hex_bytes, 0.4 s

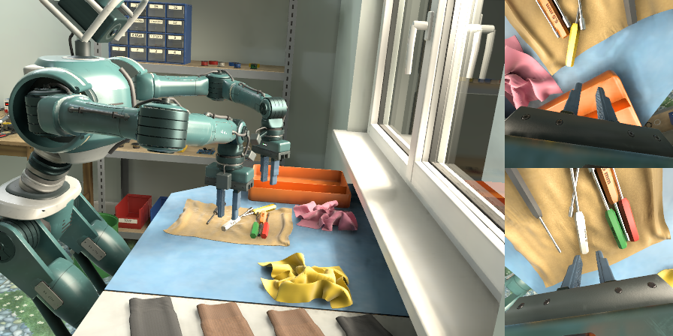R -34 451 1146, 1 100 1, 93 0 -35, 27. L 73 426 1373, 1 100 0, -68 1 73, 27. Base. Camera 1242, 2 28 96, 100 -6 0

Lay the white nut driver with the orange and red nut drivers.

9B47B58407FB7F2914C218027FD8017FF808803C0E800800800
